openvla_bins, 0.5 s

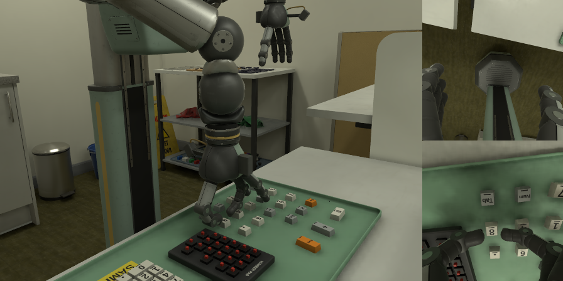R 24 143 640, 3 96 28, 65 -23 72, 20, tips 0 -20 129, 23 102 129, 0 18 130, -23 102 129. L 178 -235 1015, 2 96 27, -53 24 -81, 126, tips 0 76 145, 23 -74 147, 0 -74 147, -23 -74 147. Base. Camera 327, -2 -96 -27

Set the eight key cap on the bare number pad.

128 131 127 128 128 128 15 128 130 128 128 128 128 128 125 128 128 128 128 128 128 128 128 128 128 255 128 128 128 128 128 128 128 128 128 128 128 128 128 128 128
